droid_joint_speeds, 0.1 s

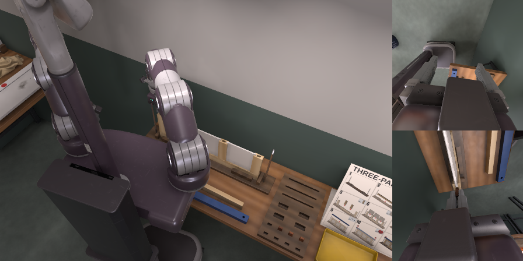R joints -37 52 27 62 0 39 137, 449 103 220, 0 0 -100, -99 17 0, 7. L joints 41 24 50 102 0 4 39, 271 374 203, -1 -1 -100, 99 -17 -1, 94. Torso joints 897. Base. Camera -400 -393 1276, 58 22 -78, 34 -94 -2

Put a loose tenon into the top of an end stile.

[0.01, 0.08, 0.00, -0.06, 0.00, -0.02, -0.01, 1.00, 0.00, 0.00, 0.00, 0.00, 0.00, 0.00, 0.00, 0.00, 0.000, 0.000, 0.000, 0.00]
